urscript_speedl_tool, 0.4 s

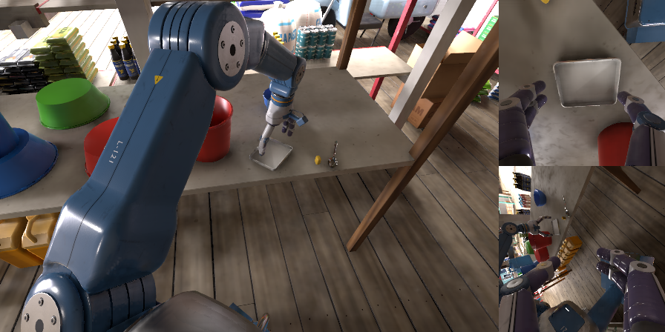R 470 293 185, -49 72 49, 56 69 -45, 54, tips 0 -41 146, 12 30 147, -12 30 147. L 76 511 565, -4 100 4, -67 0 -74, 107, tips 0 63 146, 12 -61 147, -12 -61 147. Camera 1289, -1 74 67, 100 1 0

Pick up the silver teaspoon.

speedl(in_tool([0.041, -0.125, 0.188, 0.64, -0.25, 1.23]), a=5) # right
rq_move(176) # right
set_thumb([0.000, 0.018, 0.000]) # right
set_index([0.000, -0.005, 0.000]) # right
set_middle([0.000, -0.005, 0.000]) # right
speedl(in_tool([0.079, -0.068, -0.059, 0.06, -0.02, 0.65]), a=5) # left
rq_move(91) # left
set_thumb([0.000, -0.018, 0.001]) # left
set_index([0.000, 0.035, 0.000]) # left
set_middle([0.000, 0.034, 0.000]) # left
